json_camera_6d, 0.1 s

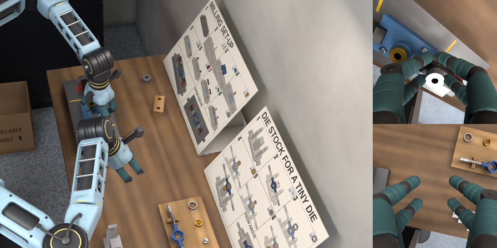R -150 114 1655, 29 44 85, 50 69 -53, 38, tips 19 -27 131, 19 27 131, -19 27 131, -19 -27 131. L -262 -31 1880, -9 64 77, 80 51 -33, 3, tips 19 10 131, 19 -10 131, -19 -20 131, -19 20 131. Base. Camera 2387, 8 -64 -76
{"right": {"position": [-0.150, 0.114, 1.655], "rotation": [0.816, -0.578, 0.015, 0.498, 0.689, -0.527], "gripper": 0.038, "thumb": [0.019, -0.027, 0.131], "index": [0.019, 0.027, 0.131], "middle": [-0.019, 0.027, 0.131], "ring": [-0.019, -0.027, 0.131]}, "left": {"position": [-0.262, -0.031, 1.880], "rotation": [0.597, -0.582, 0.552, 0.797, 0.506, -0.329], "gripper": 0.003, "thumb": [0.019, 0.010, 0.131], "index": [0.019, -0.010, 0.131], "middle": [-0.019, -0.020, 0.131], "ring": [-0.019, 0.020, 0.131]}, "base": [0.000, 0.000, 0.000]}

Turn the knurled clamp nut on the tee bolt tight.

{"right": {"position": [-0.150, 0.114, 1.655], "rotation": [0.816, -0.578, 0.015, 0.498, 0.689, -0.527], "gripper": 0.038, "thumb": [0.019, -0.027, 0.130], "index": [0.019, 0.027, 0.131], "middle": [-0.019, 0.027, 0.131], "ring": [-0.019, -0.027, 0.131]}, "left": {"position": [-0.256, -0.024, 1.874], "rotation": [0.957, -0.164, 0.240, 0.279, 0.752, -0.597], "gripper": 0.003, "thumb": [0.019, 0.010, 0.131], "index": [0.019, -0.009, 0.131], "middle": [-0.019, -0.003, 0.125], "ring": [-0.019, 0.004, 0.125]}, "base": [0.000, 0.000, 0.000]}
